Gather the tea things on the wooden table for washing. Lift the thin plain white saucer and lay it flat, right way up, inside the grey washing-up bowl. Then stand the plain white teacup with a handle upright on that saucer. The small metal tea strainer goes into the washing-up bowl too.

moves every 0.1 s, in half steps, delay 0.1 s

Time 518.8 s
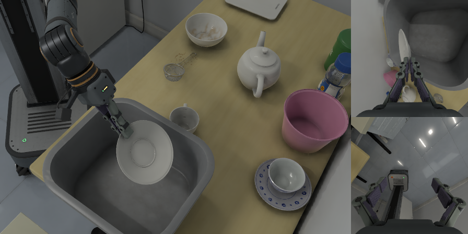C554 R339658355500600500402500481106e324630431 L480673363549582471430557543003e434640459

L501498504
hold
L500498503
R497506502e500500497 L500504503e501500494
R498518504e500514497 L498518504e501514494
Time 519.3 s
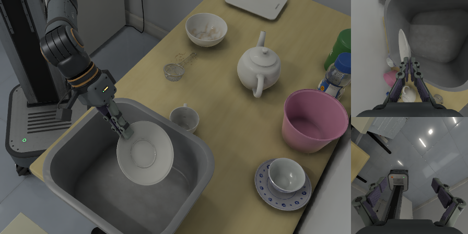C554 R339658355500600500402500481106e324630431 L481673363549582470430557542003e434640459

R498536504e500530497 L498534504e501530494
R500552503e500544497 L498550504e499542496
R500560503e502550499 L500558503e499548496
R500560503e502550499 L500558503e500548497
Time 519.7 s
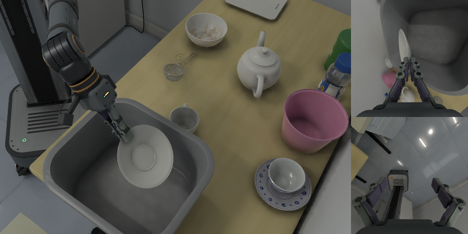C554 R338664355500600500402500481106e324635431 L481679363549582470430558542003e434645459

R498552504e500546497 L498550504e499546496
R498546504e500544497 L498544504e501544494
R498544504e502544496 L498542504e501544494
R498548504e502546496 L498546504e501546494
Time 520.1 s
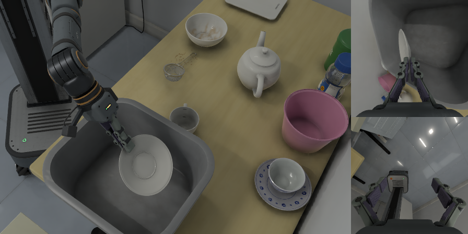C554 R339674355500600500402500481106e324644431 L481689363549582471430558542003e434654459

R500550503e502546496 L498548504e501546494
R500550503e500546497 L500548503e501546494
R500548503e502546496 L500546503e501546494
R498540504e501544494 L500538503e501546494
